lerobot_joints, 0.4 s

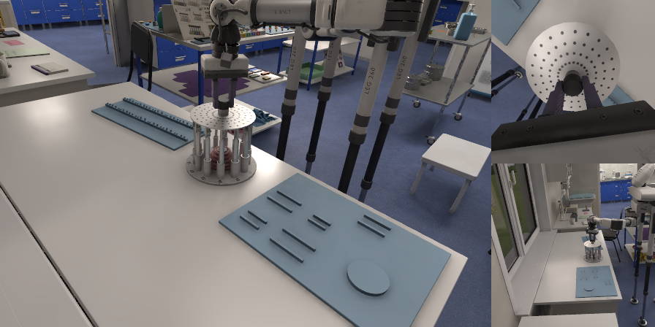R joints -61 102 88 128 80 84 -129, 615 -26 197, 1 1 -100, 88 -47 0, 31. Torso joints 646. Base. Camera 1184 569 529, -64 -56 -53, -69 72 7
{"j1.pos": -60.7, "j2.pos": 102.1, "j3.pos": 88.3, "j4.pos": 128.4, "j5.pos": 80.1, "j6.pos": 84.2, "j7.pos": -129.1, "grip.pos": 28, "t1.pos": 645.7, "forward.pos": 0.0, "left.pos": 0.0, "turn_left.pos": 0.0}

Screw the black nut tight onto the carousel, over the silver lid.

{"j1.pos": -61.0, "j2.pos": 98.7, "j3.pos": 86.9, "j4.pos": 128.8, "j5.pos": 81.9, "j6.pos": 87.3, "j7.pos": -77.2, "grip.pos": 0, "t1.pos": 646.3, "forward.pos": 0.0, "left.pos": 0.0, "turn_left.pos": 0.0}
